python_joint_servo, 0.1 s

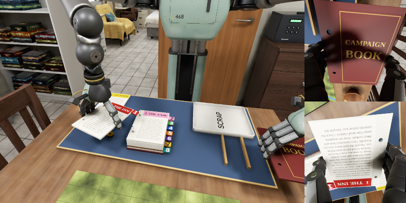R joints 104 43 -120 96 -69 8 -108, 546 -289 114, -1 -1 -100, -35 -94 2, 126, tips 0 -76 144, 23 68 146, 0 68 146, -23 69 147. L joints 104 36 -123 78 -66 17 41, 615 292 121, 0 -4 -100, 4 100 -4, 126, tips 0 79 143, 23 -72 146, 0 -71 145, -23 -72 146. Torso joints 717. Base. Camera 1013 -24 506, -83 -15 -54, -17 99 -1
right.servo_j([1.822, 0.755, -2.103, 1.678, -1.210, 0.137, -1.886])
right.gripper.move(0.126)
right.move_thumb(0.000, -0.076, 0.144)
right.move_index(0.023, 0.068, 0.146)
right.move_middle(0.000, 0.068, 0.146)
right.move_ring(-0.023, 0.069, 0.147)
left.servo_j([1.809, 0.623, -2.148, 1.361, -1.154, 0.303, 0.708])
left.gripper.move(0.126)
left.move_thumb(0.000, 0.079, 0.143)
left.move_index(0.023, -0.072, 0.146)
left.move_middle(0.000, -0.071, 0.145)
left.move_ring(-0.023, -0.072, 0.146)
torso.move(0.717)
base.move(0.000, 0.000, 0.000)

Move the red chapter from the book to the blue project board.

right.servo_j([1.821, 0.806, -2.140, 1.555, -1.205, 0.165, -1.933])
right.gripper.move(0.112)
right.move_thumb(0.000, -0.060, 0.150)
right.move_index(0.023, 0.060, 0.148)
right.move_middle(0.000, 0.060, 0.148)
right.move_ring(-0.023, 0.060, 0.149)
left.servo_j([1.812, 0.623, -2.147, 1.362, -1.157, 0.305, 0.708])
left.gripper.move(0.117)
left.move_thumb(0.000, 0.058, 0.150)
left.move_index(0.023, -0.063, 0.148)
left.move_middle(0.000, -0.061, 0.148)
left.move_ring(-0.023, -0.062, 0.149)
torso.move(0.714)
